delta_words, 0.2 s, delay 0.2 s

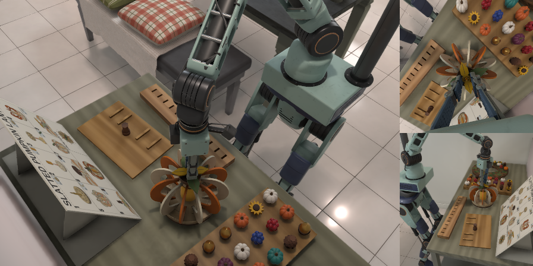R 21 771 486, 1 100 1, 14 0 -99, 24. Base. Camera 939, 4 79 61, 100 -6 0

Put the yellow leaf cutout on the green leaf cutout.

R down 1 open 14 B500500500
